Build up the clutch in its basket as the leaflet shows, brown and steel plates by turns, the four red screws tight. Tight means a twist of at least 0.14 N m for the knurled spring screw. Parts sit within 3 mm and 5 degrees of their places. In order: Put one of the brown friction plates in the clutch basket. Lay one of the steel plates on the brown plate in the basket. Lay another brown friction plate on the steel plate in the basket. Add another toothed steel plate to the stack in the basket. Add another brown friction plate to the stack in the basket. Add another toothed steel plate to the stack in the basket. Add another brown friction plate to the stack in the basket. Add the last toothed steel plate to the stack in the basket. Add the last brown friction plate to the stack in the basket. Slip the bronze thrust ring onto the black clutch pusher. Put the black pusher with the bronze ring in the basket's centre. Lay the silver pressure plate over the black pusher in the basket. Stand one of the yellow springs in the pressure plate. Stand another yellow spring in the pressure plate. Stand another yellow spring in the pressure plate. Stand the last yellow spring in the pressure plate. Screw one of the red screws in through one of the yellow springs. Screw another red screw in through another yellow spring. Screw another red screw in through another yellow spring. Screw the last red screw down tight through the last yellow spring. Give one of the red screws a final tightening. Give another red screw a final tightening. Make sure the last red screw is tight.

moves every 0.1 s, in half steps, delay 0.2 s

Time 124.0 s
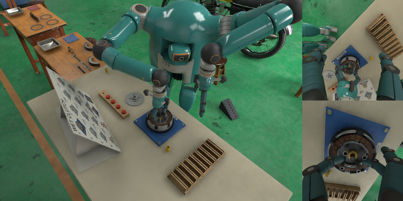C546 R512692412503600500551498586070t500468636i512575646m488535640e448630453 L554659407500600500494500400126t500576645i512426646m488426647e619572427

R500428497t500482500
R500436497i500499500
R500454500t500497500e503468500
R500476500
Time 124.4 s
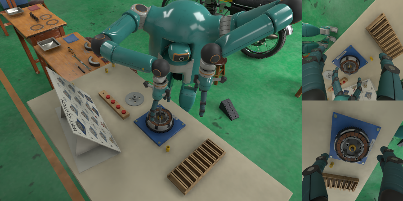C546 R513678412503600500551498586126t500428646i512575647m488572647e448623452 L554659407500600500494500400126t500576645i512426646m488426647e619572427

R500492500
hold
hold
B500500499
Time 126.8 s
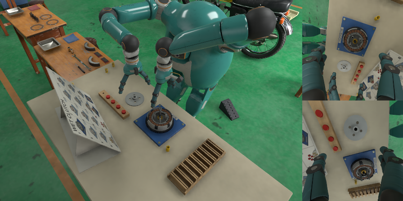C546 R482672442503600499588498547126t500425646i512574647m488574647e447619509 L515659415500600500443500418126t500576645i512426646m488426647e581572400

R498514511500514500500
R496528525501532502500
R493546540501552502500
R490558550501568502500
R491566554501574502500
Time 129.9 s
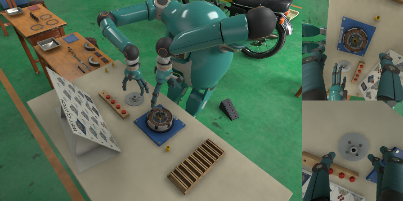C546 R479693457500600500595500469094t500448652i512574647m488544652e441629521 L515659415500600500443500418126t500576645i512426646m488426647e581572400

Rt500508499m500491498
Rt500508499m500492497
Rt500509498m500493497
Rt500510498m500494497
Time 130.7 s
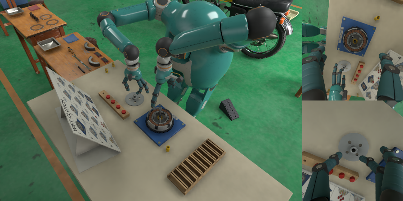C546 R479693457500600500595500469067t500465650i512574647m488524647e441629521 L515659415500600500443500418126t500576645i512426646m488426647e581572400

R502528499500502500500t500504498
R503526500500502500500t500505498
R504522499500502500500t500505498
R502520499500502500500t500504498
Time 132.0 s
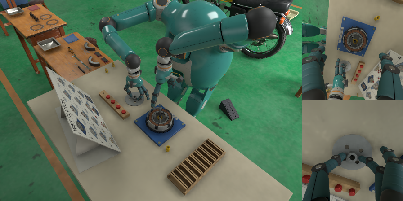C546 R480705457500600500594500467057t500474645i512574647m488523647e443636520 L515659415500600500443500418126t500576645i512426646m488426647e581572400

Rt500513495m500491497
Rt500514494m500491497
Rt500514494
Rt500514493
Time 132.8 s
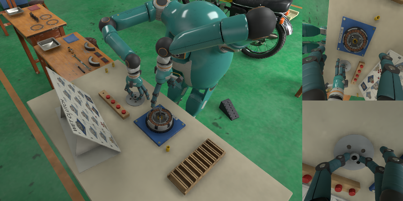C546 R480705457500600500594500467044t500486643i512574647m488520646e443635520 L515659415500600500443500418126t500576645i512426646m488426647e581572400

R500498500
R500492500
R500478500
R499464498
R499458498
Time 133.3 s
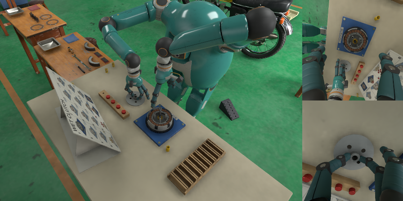C546 R480703457500600500594500467043t500488643i512574647m488521647e442635520 L515659415500600500443501418126t500576645i512426646m488426647e581572400

R500462500
R500476500
hold
hold
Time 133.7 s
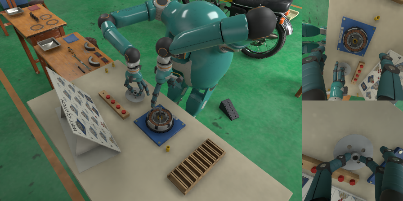C546 R480695457500600500594500467042t500488642i512574647m488522647e442631520 L515659415500600500443500418126t500576645i512426646m488426647e581572400

hold
R502482499502502499500 L512500483500504500500
R505460494500504497500 L525500464500508500500
R519444476498506497500 L541500442500512500500
R535440454496506495500 L552500426500514500500e573536470
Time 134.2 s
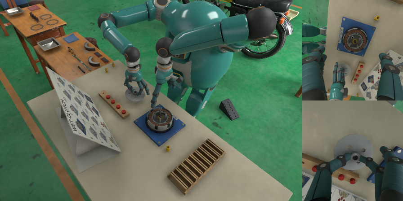C546 R480694457500600500594500466042t500488642i512574647m488522647e442630520 L515659414500600500443500418126t500576645i512426646m488426647e582572399

R549448436498506494500e530474437 L559500416500516500500e580544470
R558458424498508494500e540478427 L561502412500518500500e577540479
R563464418496508495500e551482424 L561500414500518500500e570530490
R563470418496508495500e555488426 L557500420500516500500
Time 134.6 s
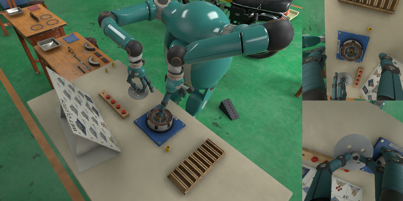C546 R487682448504600499593496462042t500488642i512574647m488522647e445625512 L526659399500600500435500424126t500576645i512426646m488426647e597579394

R561474414495508494500e559490428 L545500436499514498500
R558482414495508494500e564494432 L532502453499510498500e530526493
R555484416495506496500 L516498475e519518496
R552488423495506496500
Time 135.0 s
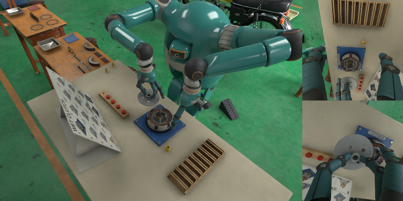C546 R500676430508600497590492457042t500488642i512574647m488522647e457622496 L538659383500600501426500433126t500576645i512426646m488426647e610585392

R538502447496506495500
R520512467 L498500501
R506512485497502500500
hold
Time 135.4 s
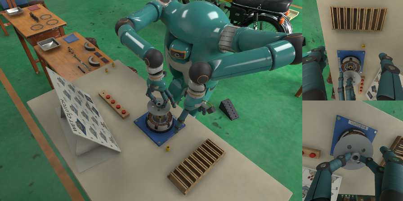C546 R511674414511599494587487453042t500488642i512574647m488522647e471621484 L540659379500600500425500434126t500576645i512426646m488426647e612587392

hold
hold
hold
R502514503499500498500
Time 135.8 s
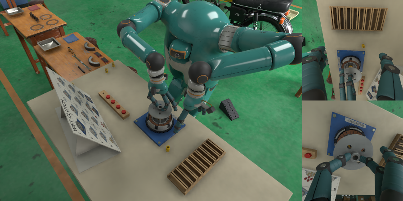C546 R512675412511599493587487452042t500488642i512574647m488522647e472622483 L540659379500600500425500434126t500576645i512426646m488426647e612587392

R503526508497500500500
R502530509497500500500
R502526506
R501522502
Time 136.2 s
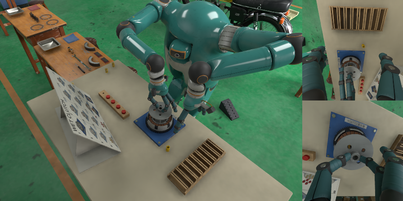C546 R513679413511599492587486452042t500488642i512574647m488522647e471624484 L540659379500600500425500434126t500576645i512426646m488426647e612587392

R501516502
R500514500
R500514500
R500508500
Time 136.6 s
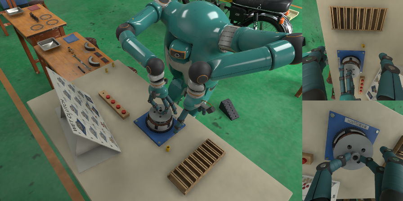C546 R513683414512599491587486452042t500488642i512574647m488522647e471627485 L540659379500600500425500434126t500576645i512426646m488426647e612587392

hold
hold
R500512500
R500526500
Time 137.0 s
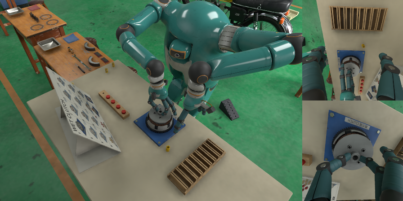C546 R513685414512599491587486452042t500488642i512574647m488522647e471628485 L540659379500600500425500434126t500576645i512426646m488426647e612587392

R500530500
R500522500
hold
hold
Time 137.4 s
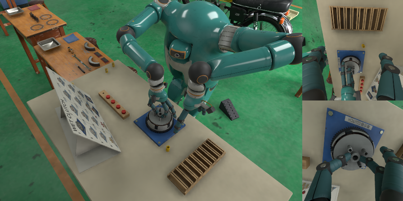C546 R513690414512599491587486452042t500488642i512574647m488522647e471631485 L540659379500600500425500434126t500576645i512426646m488426647e612587392

hold
R500500500t500494500m500503500
Rt500495499m500504500
Rt500496498m500505500
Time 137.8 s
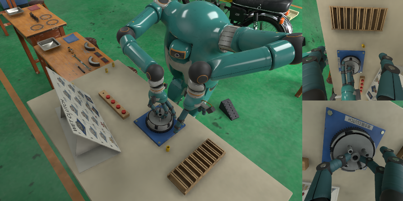C546 R513691414512599491587486452042t500488642i512574647m488522647e471631485 L540659379500600500425500434126t500576645i512426646m488426647e612587392

Rt500494499
Rt500491502m500500499
Rt500491504m500498500
Rm500498500
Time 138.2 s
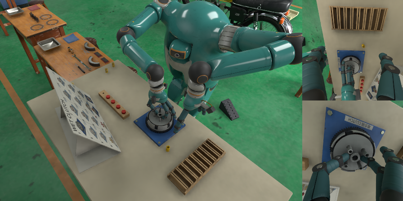C546 R513691414512599491587486452051t500482641i512574647m488527647e471631485 L540659379500600500425500434126t500576645i512426646m488426647e612587392

Rt500494503
Rt500493503
Rt500492503
Rt500491503
Rt500490503
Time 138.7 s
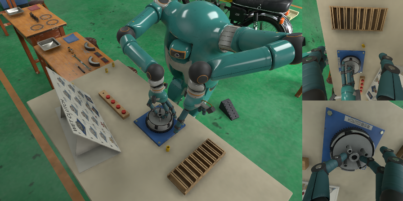C546 R513690414512599491587485452055t500477644i512574647m488525647e471631485 L540659379500600500425500434126t500576645i512426646m488426647e612587392

Rt500501501i500496500m500497500
R498498501i500488500
R498486501i500488500e496486501
R499462498i500489500e496472501
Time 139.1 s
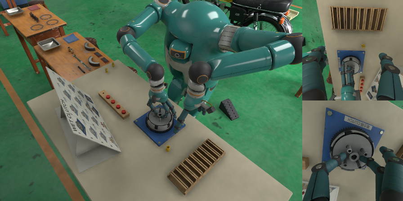C546 R513690414511599491587486452054t500476645i512571647m488524647e471631485 L540659379500600500425500434126t500576645i512426646m488426647e612587392

R497444502i500489499
R484440525i500489500
R468450551501498502500i500489500
R454476572501496502500i500488500
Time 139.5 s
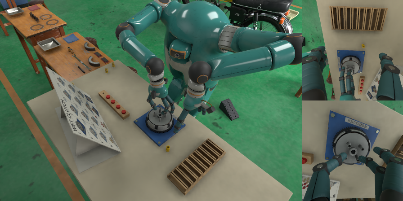C546 R512681415512599491587486452045t500477645i512556647m488522647e470626485 L540659379500600500425500434126t500576645i512426646m488426647e612587392

R447500585503496500500i500488500
R443512593503496500500i500488500e427506580
R441512594503496500500i500488500e434502585
R443514593503496500500i500488500e441504587
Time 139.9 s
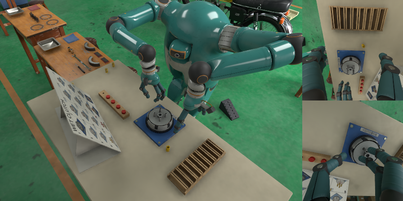C546 R502677431511599492588487454038t500477645i512543647m488522647e457624496 L540659379500600500425500434126t500576645i512426646m488426647e612587392

R443512593503496500500i500488500
R443514593503496500500i500488500
R441512592t500505499i500498499m500497499
R441512592503496500500t500500501i500497500m500500499
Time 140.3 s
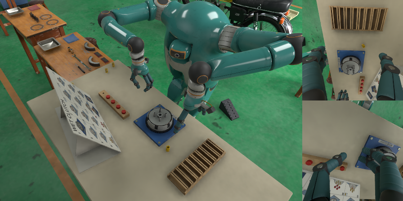C546 R489680451510599493589488457031t500477645i512529647m488522647e444625515 L540659379500600500425500434126t500576645i512426646m488426647e612588392

R441512592t500499500i500497500
R443512593503496500500m500501500
R443512593503496500500e492484609
R443512593504496502500
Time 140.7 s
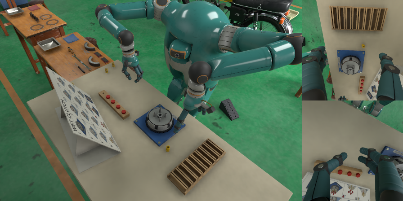C546 R477683470510599493590489459028t500478646i512524647m488521646e436625537 L540659379500600500425500434126t500576645i512426646m488426647e612587392

R441512592
R443514593501496502500
R441512592501496502500
R443512593
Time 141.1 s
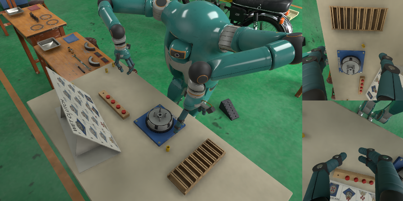C546 R464685490509600495592490461028t500477645i512522647m488522646e436622561 L540659379500600500425500434126t500576645i512426646m488426647e612587392

R443512593503496500500
R443512593
R441512592501496502500
R445512589
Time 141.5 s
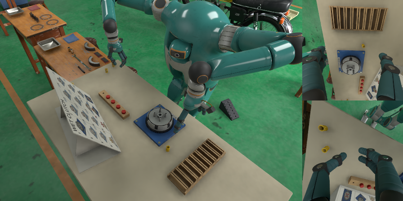C546 R451688510508600496593491464028t500477645i512522647m488522646e442617583 L540659379500600500425500434126t500576645i512426646m488426647e612587392

R449512581501498502500
R463516558501498502500
R480522533501498502500
R491516514
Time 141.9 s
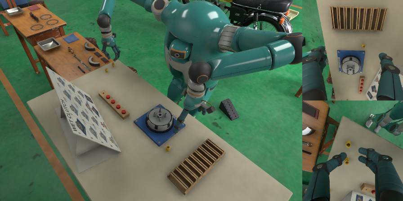C546 R440691528507600497593492465028t500477645i512522647m488522646e451609598 L540659379500600500425500434126t500576645i512426646m488426647e612587392

hold
hold
hold
hold
R503512498t500501500i500499500
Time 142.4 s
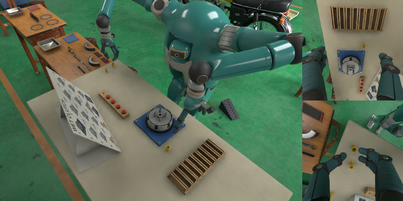C546 R438693531507600497594493466028t500477645i512522647m488522646e453608600 L540659379500600500425500434126t500576645i512426646m488426647e612587392

R506526498t500506498i500496499m500496499
R508534497503498500500t500502500i500499500m500499500
R508536497t500506499i500495499m500496499
R504532499t500499500i500499500m500500501
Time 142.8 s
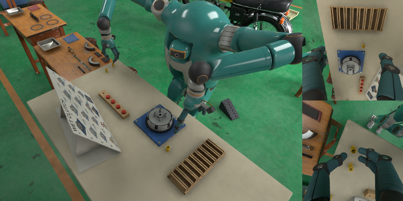C546 R439697531507600498594493466024t500479645i512521646m488520646e452610599 L540659379500600500425500434126t500576645i512426646m488426647e612587392

R503526500t500505499i500495499m500496499
R500514500t500500501i500499500m500500501
Rt500505499i500497499m500497499
Rt500497501i500502501m500501501
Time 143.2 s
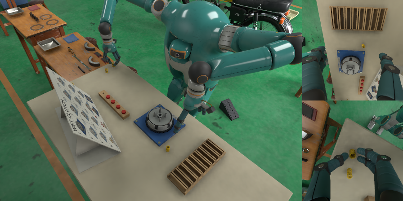C546 R440703531507600499594493467018t500482644i512518646m488518646e450613598 L540659379500600500425500434126t500576645i512426646m488426647e612587392

hold
hold
Rt500503500i500497500m500496500
Rt500504500i500495500m500495500
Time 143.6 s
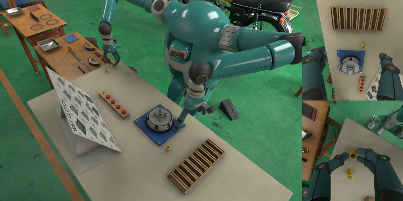C546 R440703530506600499594493467021t500481645i512518647m488518647e450614597 L540659379500600500425500434126t500576645i512426646m488426647e612587392

Rm500495500
Rt500504500i500495500m500495500
Rt500504500i500495500m500495500
Rt500504500i500495500m500495500
Rt500499500i500499500m500499500
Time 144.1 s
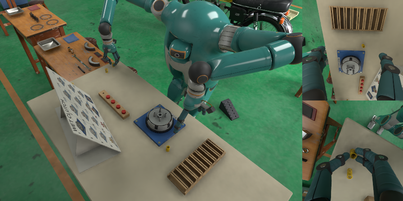C546 R440703530506600498594493467012t500485645i512514647m488513647e450614597 L540659379500600500425500434126t500576645i512426646m488426647e612587392

Rt500504498i500497498m500496498
Rt500509496i500494497m500493497
Rt500514494i500491496m500490496
R500496500t500512495m500491496
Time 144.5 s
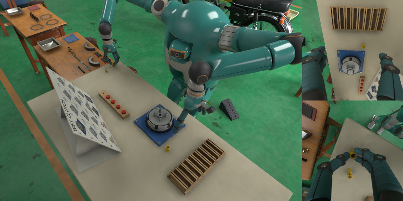C546 R440703530506600498594493467009t500485645i512512647m488512647e450613597 L540659379500600500425500434126t500576645i512426646m488426647e612587392

R500480500m500490496
R502462493
R516454471500498500500
R529456446500496500500e480500470
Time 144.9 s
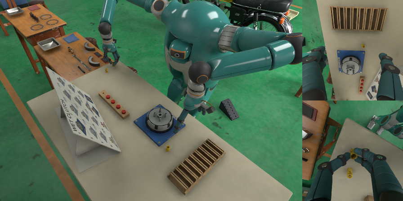C546 R440701530506600498594493467006t500487645i512511646m488511646e451613598 L540659379500600500425500434126t500576645i512426646m488426647e612587392

R541466422500494500500
R549478408499494498500
R552482406499494498500
R552484406500494500500
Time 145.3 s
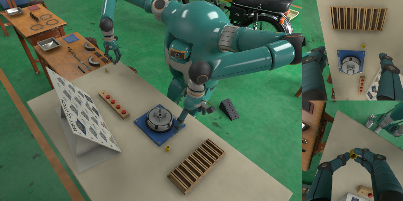C546 R445692520506600498595494469006t500487645i512511646m488511646e447613592 L540659379500600500425500434126t500576645i512426646m488426647e612587392

R551484404500494500500
R551484404500494500500
R552482406500494500500e479516393
R552482406500494500500e487510390
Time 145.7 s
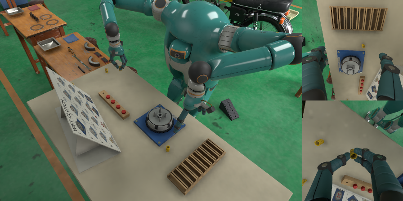C546 R456689500507600499596493474006t500487645i512511646m488511646e438621573 L540659379500600500425500434126t500576645i512426646m488426647e612587392

R552484406497494500500
R550486407499494498500
R549482406498494501500
R552482406498494501500
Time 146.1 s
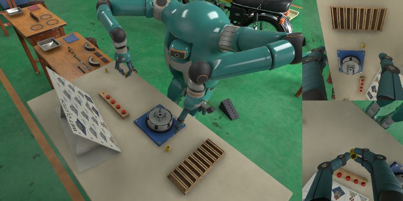C546 R468685480507600499597493478006t500487645i512511646m488511646e435625549 L540659379500600500425500434126t500576645i512426646m488426647e612587392

R552484406
R552484406500496500500
R550484407500494500500e541488402
R550484407498492501500
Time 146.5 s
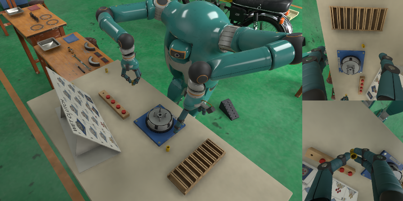C546 R479681460507600499598493482006t500487645i512511646m488511646e439626526 L540659379500600500425500434126t500576645i512426646m488426647e612587392

R550482407497494500500
R552484406497494500500
R552484406498494501500
R550482407498494501500
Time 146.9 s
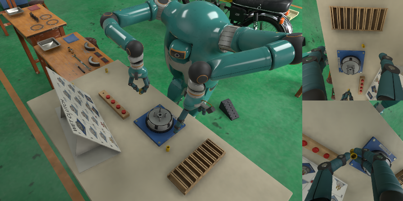C546 R490678440507600499599493486006t500487645i512511646m488511646e450624505 L540659379500600500425500434126t500576645i512426646m488426647e612587392

R548482411498494501500
R544486419
R533500440497496500500
R518510464
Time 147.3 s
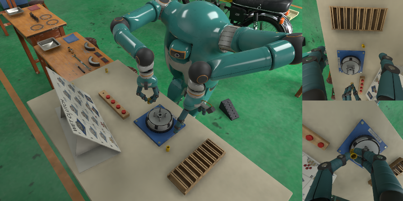C546 R501674420507600500599493491006t500487645i512511646m488511646e466622488 L540659379500600500425500434126t500576645i512426646m488426647e612587392

R505510484
hold
hold
hold
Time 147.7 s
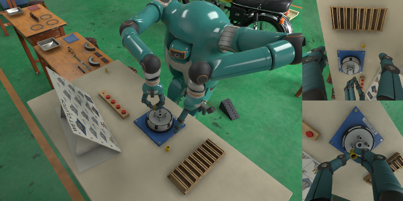C546 R506675411507600499599493493006t500487645i512511646m488511646e476622481 L540659379500600500425500434126t500576645i512426646m488426647e612587392

hold
R501514504e494500502
R502526509499500498500
R500528507
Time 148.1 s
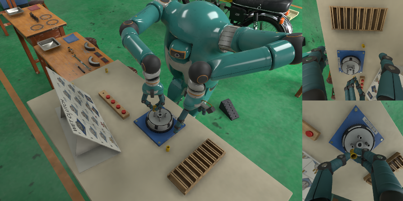C546 R506675411507600499599493493006t500487645i512511646m488511646e476622481 L540659379500600500425500434126t500576645i512426646m488426647e612587392

R501524504
R501526502
R501528502
R500528500
